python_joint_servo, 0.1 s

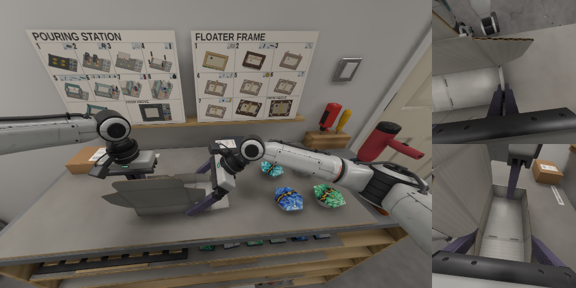R joints 65 40 -72 104 91 -56 -27, 466 2 870, 9 69 -72, 99 -12 0, 120. L joints 107 32 -113 93 104 -76 -131, 491 157 874, 0 0 -100, 12 99 0, 6. Torso joints 304. Base. Head -12 35. Camera 156 -18 1290, 80 -16 -58, -20 -98 0
right.servo_j([1.139, 0.700, -1.251, 1.824, 1.586, -0.978, -0.476])
right.gripper.move(0.120)
left.servo_j([1.865, 0.559, -1.966, 1.622, 1.813, -1.329, -2.278])
left.gripper.move(0.006)
torso.move(0.304)
base.move(0.000, 0.000, 0.000)
head.move(-0.201, 0.619)

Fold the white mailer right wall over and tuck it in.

right.servo_j([1.139, 0.699, -1.251, 1.823, 1.585, -0.977, -0.475])
left.servo_j([1.862, 0.558, -1.966, 1.622, 1.811, -1.328, -2.282])
left.gripper.move(0.005)
head.move(-0.200, 0.619)
